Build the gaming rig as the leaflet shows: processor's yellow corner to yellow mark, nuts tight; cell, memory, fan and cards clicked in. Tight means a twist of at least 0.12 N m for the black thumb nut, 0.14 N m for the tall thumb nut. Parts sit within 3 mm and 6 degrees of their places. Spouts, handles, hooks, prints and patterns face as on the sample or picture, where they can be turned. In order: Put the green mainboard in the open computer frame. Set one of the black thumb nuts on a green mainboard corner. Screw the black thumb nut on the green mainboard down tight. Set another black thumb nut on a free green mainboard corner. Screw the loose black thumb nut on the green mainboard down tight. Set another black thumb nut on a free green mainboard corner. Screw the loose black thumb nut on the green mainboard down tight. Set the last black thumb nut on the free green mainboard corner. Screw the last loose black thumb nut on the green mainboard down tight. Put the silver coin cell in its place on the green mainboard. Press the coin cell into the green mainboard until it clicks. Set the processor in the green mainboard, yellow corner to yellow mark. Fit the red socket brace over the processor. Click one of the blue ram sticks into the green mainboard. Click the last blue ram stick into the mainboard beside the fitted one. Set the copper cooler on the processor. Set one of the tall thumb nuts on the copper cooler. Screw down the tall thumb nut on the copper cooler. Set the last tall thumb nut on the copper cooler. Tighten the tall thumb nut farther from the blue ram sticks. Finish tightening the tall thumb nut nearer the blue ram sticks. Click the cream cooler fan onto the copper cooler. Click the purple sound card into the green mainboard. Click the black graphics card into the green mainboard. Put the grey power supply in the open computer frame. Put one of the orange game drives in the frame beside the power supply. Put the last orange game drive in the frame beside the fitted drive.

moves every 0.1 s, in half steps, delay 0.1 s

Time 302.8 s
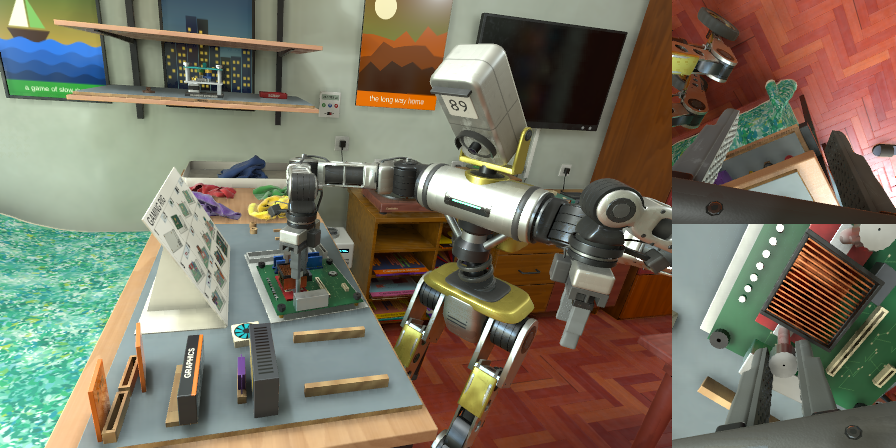C522 R486611456500600500558500582020e481566528 L601587383500600500459500409070e669554375

R498504501502624499500
R498504501502624499500
R498504501500624500500e500494500
R498504501500624500500
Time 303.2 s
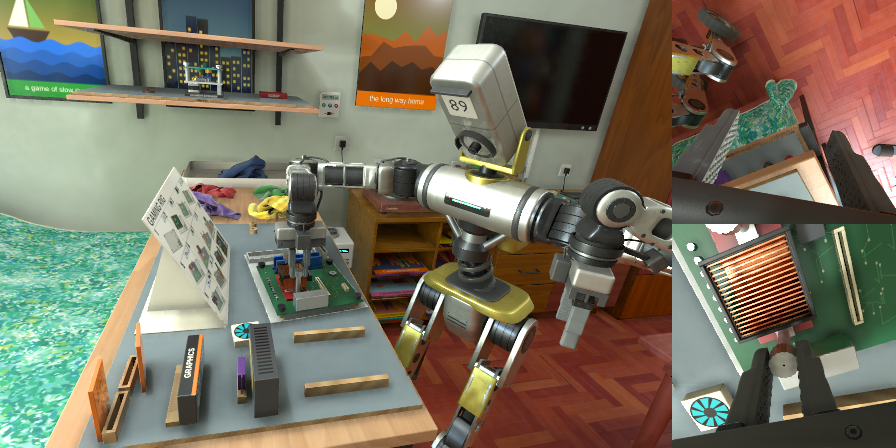C522 R486611456500600500600500505020e481566528 L601587383500600500459500409070e669554375

R498504501502622499500
R498504501502622499500
R498504501500624500500
R498504501500624500500
